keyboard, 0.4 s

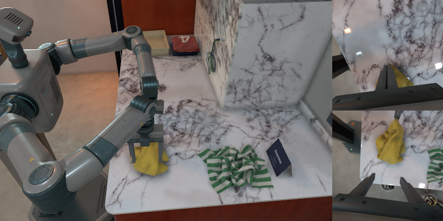R -79 777 597, 0 100 0, 100 0 5, 90. L -85 878 865, -4 100 0, 99 4 -11, 3. Base. Camera 959, 0 66 75, 100 1 0

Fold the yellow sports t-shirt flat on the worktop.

R> r45 L> r46 x3
